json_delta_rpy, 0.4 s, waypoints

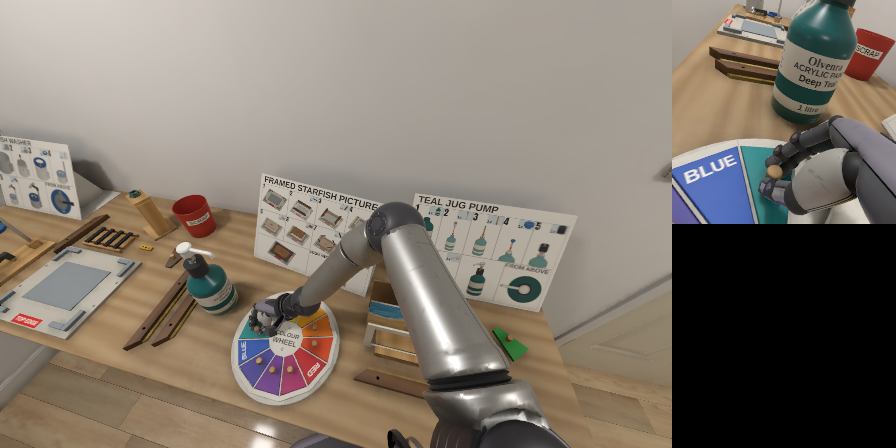R 433 105 37, -26 48 -84, 87 50 1, 9, tips 13 29 104, 20 49 106, 5 51 105, -8 31 49. Base. Camera 129 -25 696, 67 -21 -71, -30 -95 0

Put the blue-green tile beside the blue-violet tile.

{"arm": {"position": {"x": 0.3, "y": 0.1, "z": 0.2}, "rotation": {"roll": -0.1, "pitch": -0.1, "yaw": 0.0}, "grip": 0.23, "thumb": {"thumb_x": -0.2, "thumb_y": -5.2, "thumb_z": 0.1}, "index": {"index_x": 0.2, "index_y": 6.0, "index_z": 0.1}, "middle": {"middle_x": 0.0, "middle_y": 6.0, "middle_z": 0.1}, "ring": {"ring_x": -0.1, "ring_y": 0.4, "ring_z": -0.6}}, "base": {"forward": 0.4, "left": 0.0, "turn_left": 0.0}}
